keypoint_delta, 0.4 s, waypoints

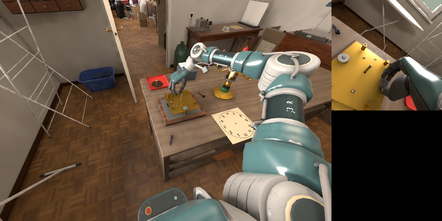R 67 424 497, 0 100 -1, -96 0 -27, 17, tips 15 30 124, 25 61 126, 6 62 125, -10 43 56, -22 42 51. Base. Head -20 50. Camera 1356, 0 77 64, 100 0 0

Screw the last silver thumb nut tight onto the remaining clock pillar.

R501500499504500500493499505t500497500i500503500m500503500r500499500l501499500 B500500500
